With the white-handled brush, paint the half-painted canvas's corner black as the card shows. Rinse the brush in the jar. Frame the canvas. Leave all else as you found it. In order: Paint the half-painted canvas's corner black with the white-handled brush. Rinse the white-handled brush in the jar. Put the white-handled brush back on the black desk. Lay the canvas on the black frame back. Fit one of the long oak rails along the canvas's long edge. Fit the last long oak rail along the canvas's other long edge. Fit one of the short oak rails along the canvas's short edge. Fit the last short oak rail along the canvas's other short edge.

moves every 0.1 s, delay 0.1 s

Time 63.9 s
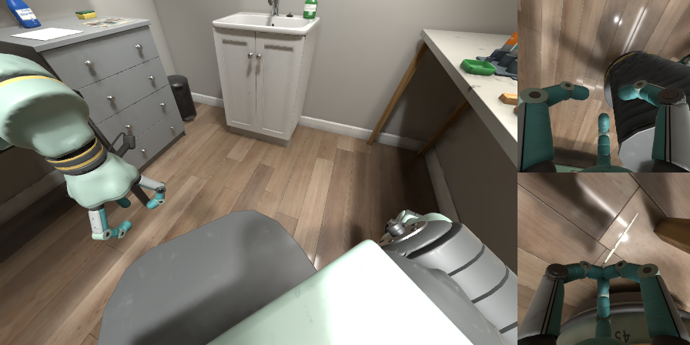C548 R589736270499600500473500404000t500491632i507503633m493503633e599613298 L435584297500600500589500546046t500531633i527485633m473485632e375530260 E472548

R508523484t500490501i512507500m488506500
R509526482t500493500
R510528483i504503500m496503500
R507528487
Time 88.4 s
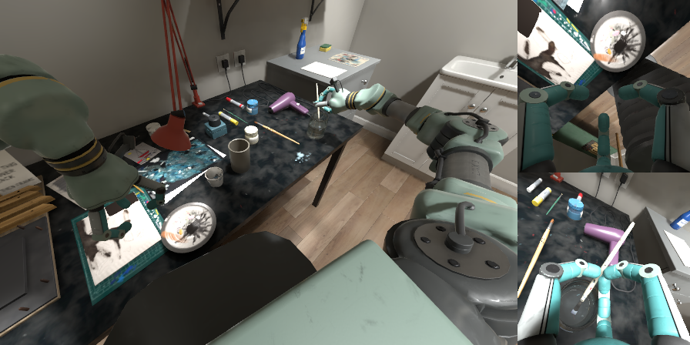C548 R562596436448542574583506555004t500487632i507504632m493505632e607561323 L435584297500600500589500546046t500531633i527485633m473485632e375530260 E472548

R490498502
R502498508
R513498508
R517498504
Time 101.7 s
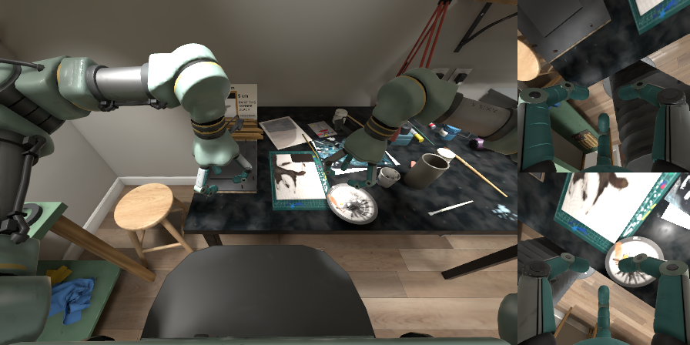C548 R556598336479598499598521503046t500469633i527515633m473515633e622547292 L478587323502600500600498500046t500531633i527485633m473485632e407533315 E500547

R498520536 L538528545501499494500
R497521539 L538529545501500494500
R496521539501501500500 L538529545501500494500
R496522538 L537528545501499494500
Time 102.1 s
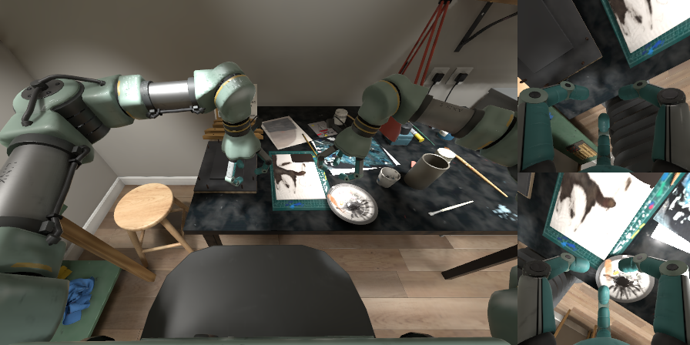C548 R556605348479598499598521503046t500469633i527515633m473515633e616550298 L491598339509600499600491501046t500531633i527485633m473485632e418541320 E500547

R496523535 L537528545501499494500
R497525529 L538528545502499493500
R498526522 L537529543501500493500
R499524515 L529533534501500495500
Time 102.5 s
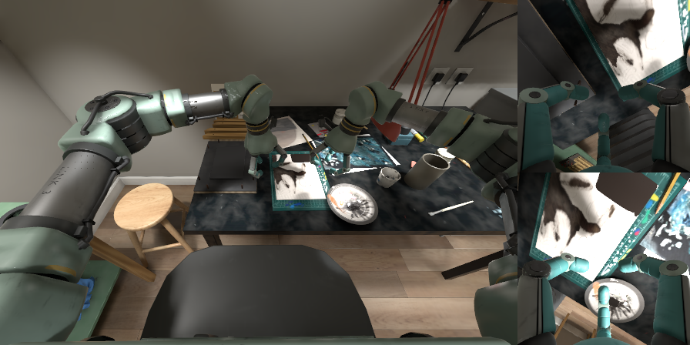C548 R555613361479598499598521502046t500469633i527515633m473515633e609554305 L505608355516599499599484502046t500531633i527485633m473485632e433549324 E500547

R498522509 L520536523501500497500
R499518504 L510533511
R498514500 L503525504
R499508499 L500514500501499499500
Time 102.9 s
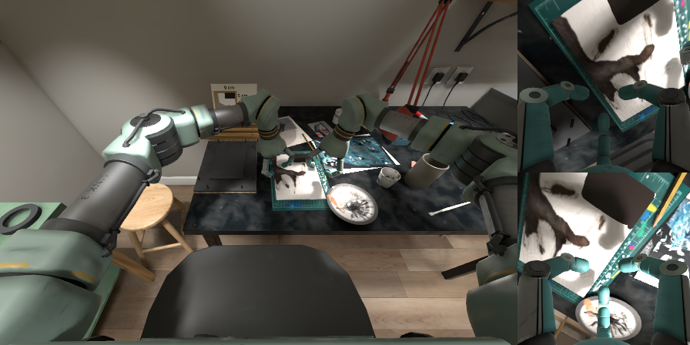C548 R554622366479598500598521502046t500469633i527515633m473515633e605558307 L514621365520598499598480502046t500531633i527485633m473485632e444558324 E500547

hold
hold
hold
R499501500 L499502499
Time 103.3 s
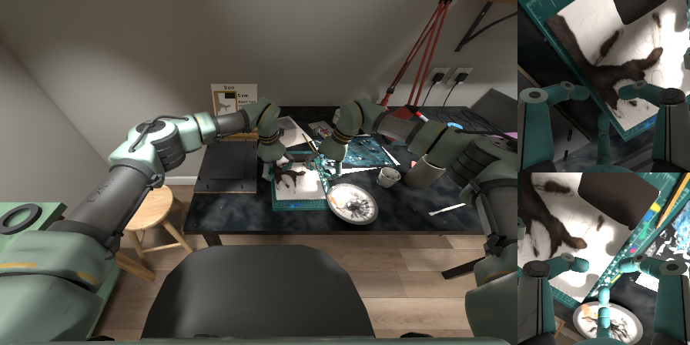C548 R554625366479598500598521502046t500469633i527515633m473515633e605560307 L514625366521598500598479502046t500531633i527485633m473485632e445561324 E500547

R498505501 L499506499
R497510501 L499510499
R497512501 L499512499
R498510500 L499510499
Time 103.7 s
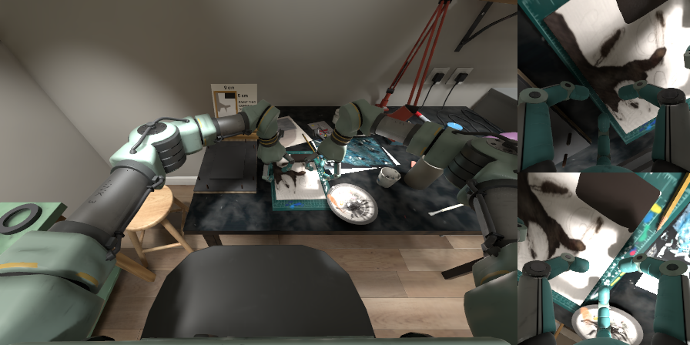C548 R554627367479598500598521502046t500469633i527515633m473515633e604561307 L514627366521598500598479502046t500531633i527485633m473485632e445562324 E500547

R498506499 L499507499
R497502499500500500500 L501502499
R496500499 L503500499
R495499499 L504499499
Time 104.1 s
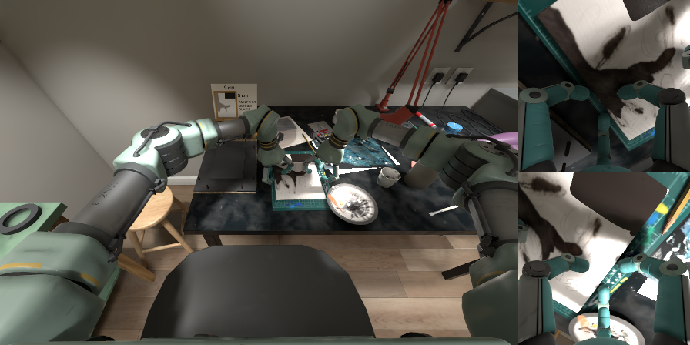C548 R554630367479598500598521502045t500469633i527515633m473515633e604563308 L514630366521598500598479502046t500531633i527485632m473485632e445564323 E500547

R494499499 L504499499
Lm500500501
Li501501501
R496498499500500502500 L501498498500500497500m500502501
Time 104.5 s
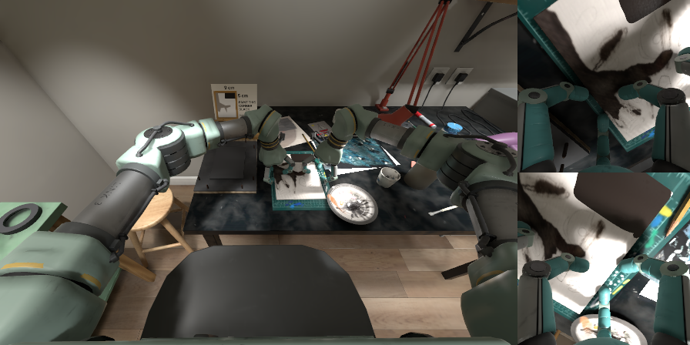C548 R552630367479598500598521502046t500469633i527517633m473517632e603563308 L515630366520598500598480503047t500531633i526483632m473483632e447564324 E500547

R497496499500500504500i500498500 L501497498501500495500
R496495499500500506500i500497500m499497500 L499496498501500494500m500503501
R495492499500500507500 L498494499501501493500i501503500
R492489499500500507500i500496500m499496500 L495490499500501492500m499504500
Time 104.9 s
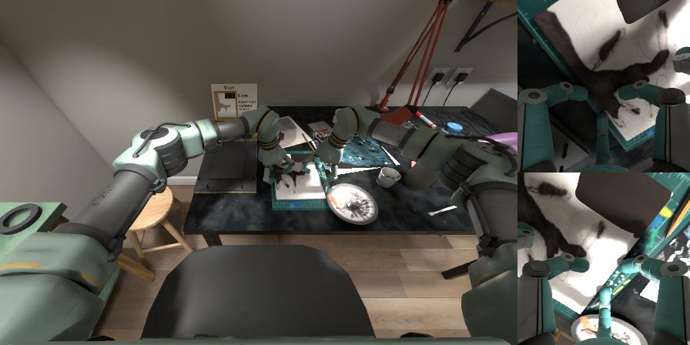C548 R552629367476597500597524502047t500469633i527517633m473518633e604563308 L515629366524597501597476502047t500531633i527483633m474483633e444565323 E500547

R490486500500499507500 L493486500500500492500
R487483500499499507500m499495500 L491482500500500493500i500504500m499505499e484503499
R485480501499500506500i501495500 L489480501500500494500
R483480501500500504500i501495499 L488480501
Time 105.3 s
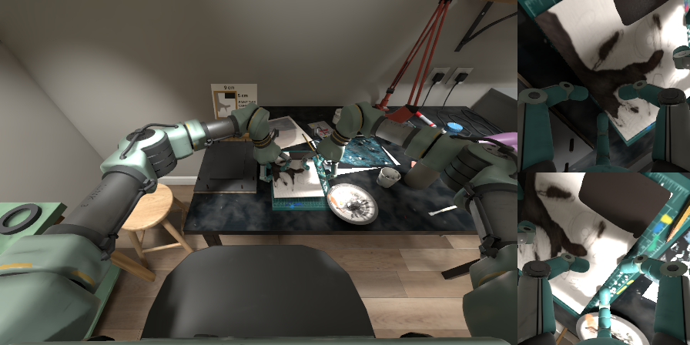C548 R550626368468595500595532502047t500469633i526517633m473517633e604563307 L513626366532595501595468502047t500531633i527483633m473483633e437566323 E500547

R480480502500500503500 L486480502i501505499m499505499
R472482503500500503500m499495500 L478481503500500497500m499506499
R462483505500500504500i501495499 L469483505500501496500i501505499
R455488506500500505500 L461488506500501495500
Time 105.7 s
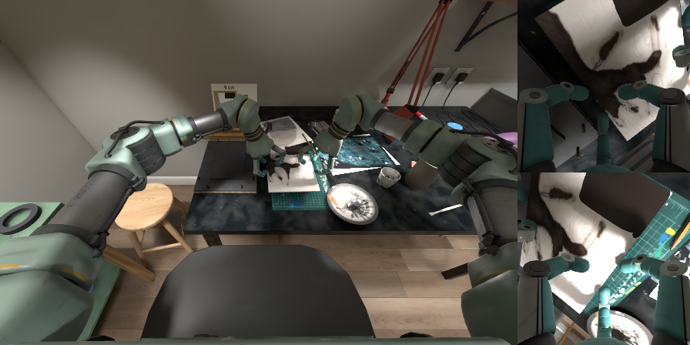C548 R545620369464593499593536501046t500469633i527516633m473517633e602561309 L507620368535594501594465502047t500531633i527484633m473483633e431564323 E500547

R451492507500500505500 L458493508500501494500m500506499
R451496507500500504500m499494500 L458496508500501495500
R451497507500500504500 L458497508501501496500
R450498507 L458497507
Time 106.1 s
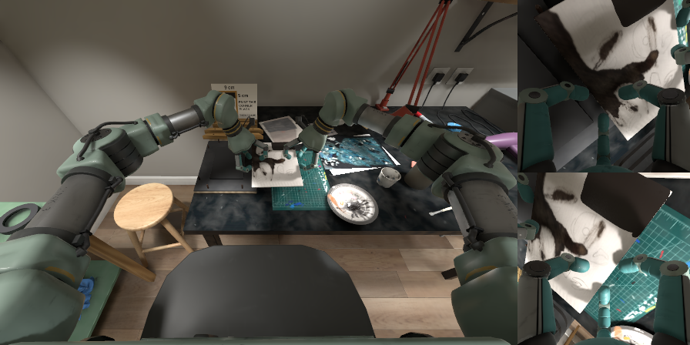C548 R530617372460592499592540501046t500469633i527516632m473516633e594562314 L492617371540591501591460502046t500531633i527484632m473484633e419563320 E500547

R450498506i501495500m499494499 L458497507500501498500m500506499
R450498507501501501500 L459497507
R450497507 L459497508
R450497507 L459498508500501500500i501505500
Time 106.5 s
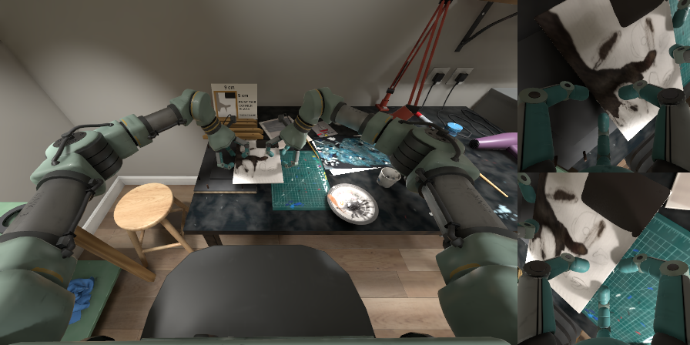C548 R514617375458591499591542500046t500469633i527515632m473516632e582562319 L476617374542591501591458501046t500531633i527484632m473484632e409563317 E500547

R450498506 L460498508
R451500506 L460500508
R453503506 L462502507500502499500
R460506504 L470506505
